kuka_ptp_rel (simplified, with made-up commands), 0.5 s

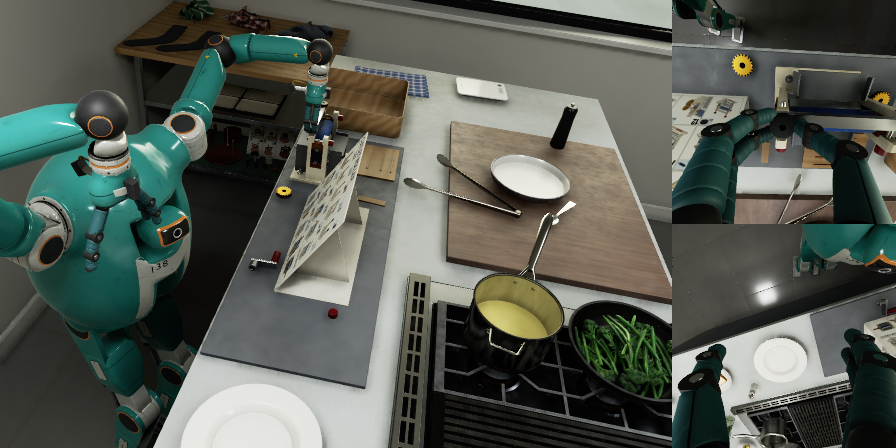R joints 4 143 42 93 -31 107 127, 277 -264 405, 0 0 -100, 0 100 0, 126, tips 0 -75 146, 12 74 147, -12 74 147. L joints 88 130 -74 102 -69 99 99, 226 588 211, -1 1 -100, -26 97 1, 16, tips 0 17 145, 12 -16 146, -12 -16 146. Torso joints 486. Base. Camera 870 -828 1078, -27 73 -62, 90 42 10

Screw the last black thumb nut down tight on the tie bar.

R: PTP_REL {A1 0.02, A2 0.00, A3 0.01, A4 0.07, A5 0.03, A6 -0.02, A7 0.06}
L: PTP_REL {A1 5.21, A2 -0.26, A3 -3.45, A4 -0.02, A5 -1.48, A6 1.50, A7 -57.28}
L: GRIP(1.5)
L: SET_thumb({thumb_x 0.0, thumb_y 1.0, thumb_z 0.0})
L: SET_index({index_x 0.0, index_y -1.0, index_z 0.8})
